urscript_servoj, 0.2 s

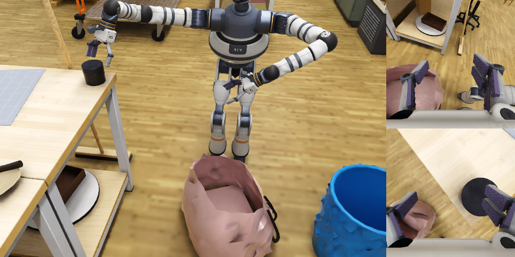R joints 136 65 90 59 73 90 28, 505 -592 980, 38 -29 -88, -60 -80 0, 120. L joints 119 39 60 112 -40 -18 136, 378 -29 781, -1 -82 -57, -95 -17 27, 86. Torso joints 384. Camera 1678 -3 1631, -76 -11 -64, -14 99 -1
servoj([2.3712, 1.1291, 1.5682, 1.0311, 1.2823, 1.5622, 0.4902]) # right
rq_move(0) # right
servoj([2.0732, 0.6787, 1.0530, 1.9616, -0.6986, -0.3155, 2.3710]) # left
rq_move(72) # left
set_torso([0.384])

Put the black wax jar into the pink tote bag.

servoj([2.3781, 1.1462, 1.5687, 1.0480, 1.2805, 1.5675, 0.4886]) # right
servoj([2.0810, 0.6707, 1.0422, 1.9604, -0.7004, -0.3121, 2.3780]) # left
